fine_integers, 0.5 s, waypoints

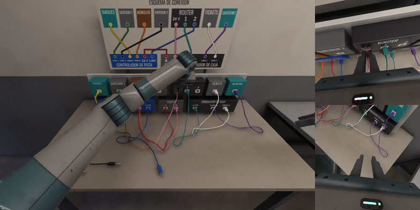R 503 -552 246, 47 34 -82, 58 -82 0, 30. L 809 -116 202, 55 0 -83, 0 -100 0, 12. Base. Head 0 36. Camera 138 -2 589, 81 0 -59, 0 -100 0
50268,-55184,24554,-26963,-8585,-8510,2988,80901,-11565,20189,-30033,8,-9046,1154,0,0,0,-19,6284

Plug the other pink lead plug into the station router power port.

49956,-51551,23754,-26605,-9229,-8383,2988,80987,-11554,20022,-30029,20,-9037,2954,33,-7,-2,-28,6280
